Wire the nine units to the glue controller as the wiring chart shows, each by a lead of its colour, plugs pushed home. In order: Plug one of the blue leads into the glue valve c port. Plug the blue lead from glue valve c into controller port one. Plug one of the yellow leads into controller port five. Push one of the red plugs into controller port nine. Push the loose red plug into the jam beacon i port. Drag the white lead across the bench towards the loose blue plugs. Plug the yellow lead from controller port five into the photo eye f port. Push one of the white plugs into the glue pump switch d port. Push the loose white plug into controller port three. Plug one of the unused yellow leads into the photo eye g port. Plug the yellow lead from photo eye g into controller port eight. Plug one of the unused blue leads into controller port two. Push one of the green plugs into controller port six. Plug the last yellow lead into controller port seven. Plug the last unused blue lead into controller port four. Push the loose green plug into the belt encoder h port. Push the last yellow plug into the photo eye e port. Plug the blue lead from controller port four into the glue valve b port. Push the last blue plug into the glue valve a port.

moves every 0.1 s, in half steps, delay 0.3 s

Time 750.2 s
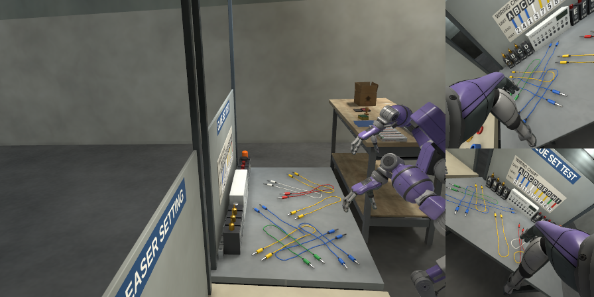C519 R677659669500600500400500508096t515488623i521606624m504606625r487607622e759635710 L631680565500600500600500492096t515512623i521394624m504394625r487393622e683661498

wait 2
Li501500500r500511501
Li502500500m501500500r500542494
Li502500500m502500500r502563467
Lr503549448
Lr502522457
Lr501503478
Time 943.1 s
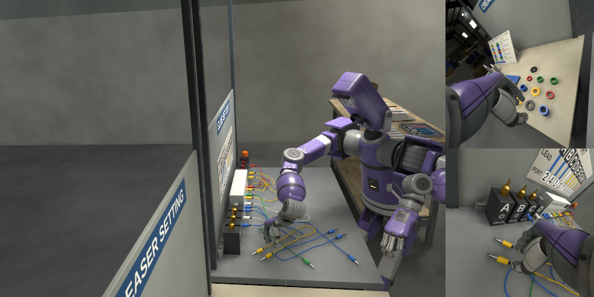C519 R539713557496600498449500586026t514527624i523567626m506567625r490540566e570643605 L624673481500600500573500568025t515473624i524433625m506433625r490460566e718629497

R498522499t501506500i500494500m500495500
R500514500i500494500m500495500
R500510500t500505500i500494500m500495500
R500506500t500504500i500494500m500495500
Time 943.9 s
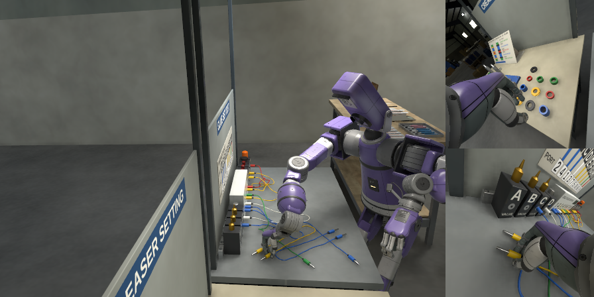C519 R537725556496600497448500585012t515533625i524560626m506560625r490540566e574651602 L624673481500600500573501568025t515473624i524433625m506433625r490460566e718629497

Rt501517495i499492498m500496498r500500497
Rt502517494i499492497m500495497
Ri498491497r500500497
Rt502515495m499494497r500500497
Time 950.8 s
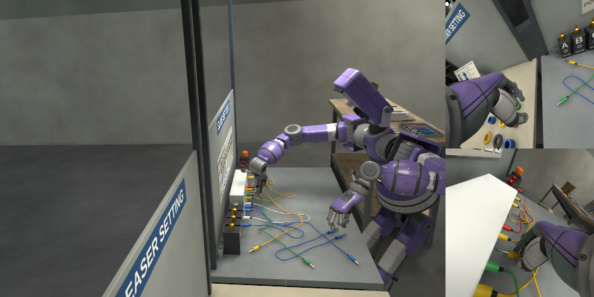C519 R538714682495600501530501595008t515534624i524558626m506558625r490543555e589641698 L595673519500600500592501538025t515473624i524433625m506433625r490460566e689629502

R489500501
R490500502
R490500502
R489500501
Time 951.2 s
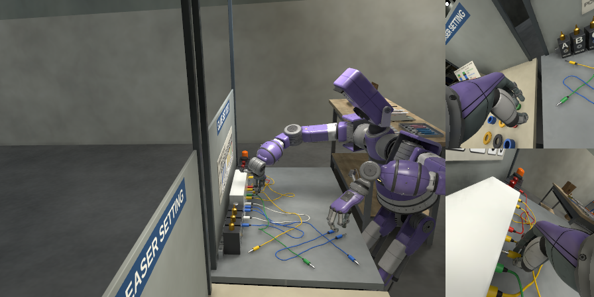C519 R536714681495600501530501595008t515534624i524558626m506558625r490543555e588640696 L595673519500600500592500538025t515473624i524433625m506433625r490460566e689629502

R489500501
R489500501
R489500501
R487500502
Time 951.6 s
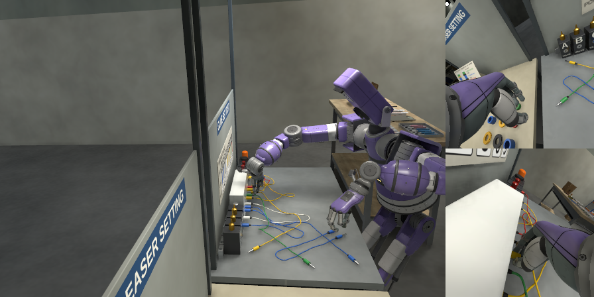C519 R534714682495600501530501595008t515534624i524558626m506558625r490543555e588640695 L595673519500600500592501538025t515473624i524433625m506433625r490460566e689629502

R486500501t505515495
hold
hold
hold
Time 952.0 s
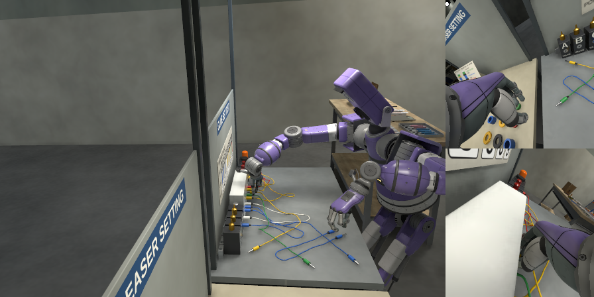C519 R532714682495600501531501595008t515534624i524558626m506558625r490543555e587641693 L596673519499600500592501538025t515473624i524433625m506433625r490460566e689629502

Rt505522491i497486494m500492496r500500501
Rt506530487i497482492m499488494
R494498500
Ri496482492
R492500501t504531486i494484493m500487493
R490500499r500500499
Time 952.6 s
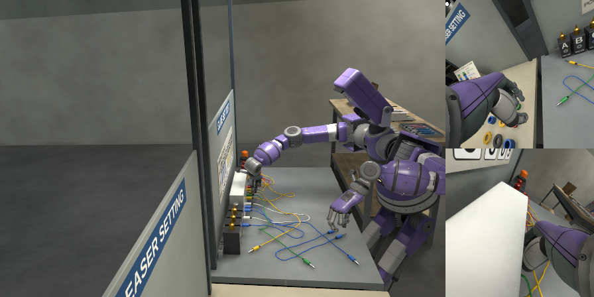C519 R531714682495600501530501595007t515535624i524557626m506558624r490543556e587641692 L596673519499600500592501538025t515473624i524433625m506433625r490460566e689629502

R487498500
R483498498
R480498499
R477498499
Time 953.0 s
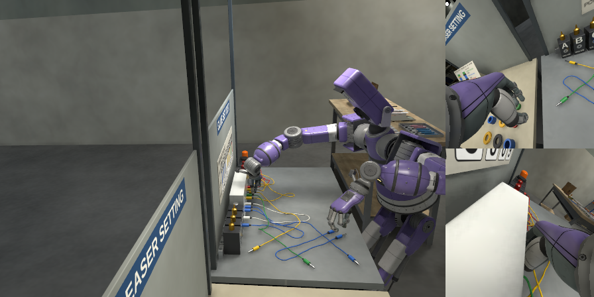C519 R531714682495600501531500595007t514536624i523558626m506558624r490543556e587641691 L596673519499600500592501538025t515473624i524433625m506433625r490460566e689629502

R477500499
R480498499
R482498500
R480498499
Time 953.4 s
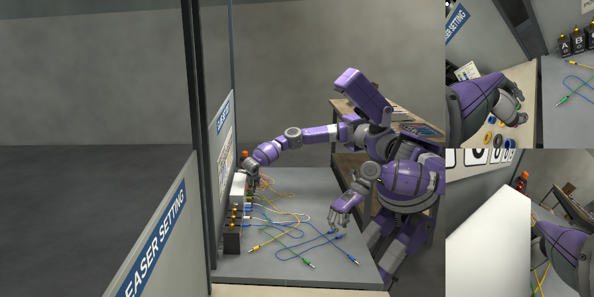C519 R529714682496600501531500595007t513536624i523558626m506558625r490543555e587642688 L596673519499600500592501538025t515473624i524433625m506433625r490460566e689629502

R480498499
hold
R484498500
R490498499
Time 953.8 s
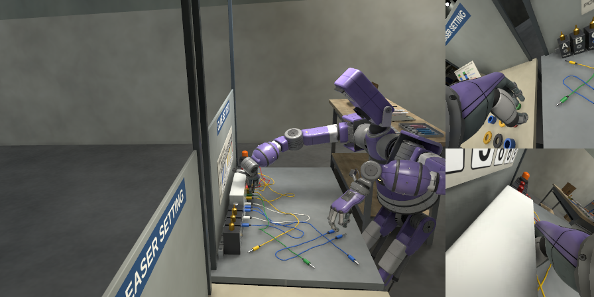C519 R528714683496600501531500595007t513536624i523558626m506559625r490543555e586643686 L596673519499600500592501538025t515473624i524433625m506433625r490460566e689629502

R493498499
R496498499
R496498499
hold
